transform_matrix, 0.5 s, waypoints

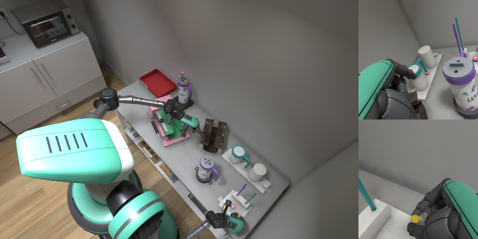R 433 -441 56, 60 12 -79, 19 -98 0, 2, tips 16 34 124, 17 59 126, 7 45 63, -10 43 56, -22 41 51. L 496 0 279, -5 -34 -94, -60 76 -24, 65, tips 15 8 124, 15 -102 125, 6 -44 74, -10 -40 66, -22 -39 60. Base. Camera 33 -390 1265, 39 43 -81, 75 -66 1
right matrix: 0.774 0.195 0.602 0.433 0.156 -0.981 0.117 -0.441 0.613 0.003 -0.790 0.056; gripper: 0.002; thumb: 0.016 0.034 0.124; index: 0.017 0.059 0.126; middle: 0.007 0.045 0.063; ring: -0.010 0.043 0.056; little: -0.022 0.041 0.051
left matrix: -0.800 -0.597 -0.054 0.496 -0.547 0.765 -0.340 0.000 0.244 -0.242 -0.939 0.279; gripper: 0.065; thumb: 0.015 0.008 0.124; index: 0.015 -0.102 0.125; middle: 0.006 -0.044 0.074; ring: -0.010 -0.040 0.066; little: -0.022 -0.039 0.060
base: 0.000 0.000 0.000

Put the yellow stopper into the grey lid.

right matrix: 0.563 0.706 0.429 0.424 0.556 -0.708 0.435 -0.325 0.611 -0.006 -0.791 0.179; gripper: 0.000; thumb: 0.017 0.044 0.121; index: 0.018 0.050 0.123; middle: 0.007 0.044 0.063; little: -0.021 0.041 0.052
left matrix: -0.800 -0.597 -0.054 0.496 -0.548 0.765 -0.340 0.000 0.244 -0.242 -0.939 0.279; thumb: 0.015 0.007 0.125; little: -0.021 -0.039 0.060
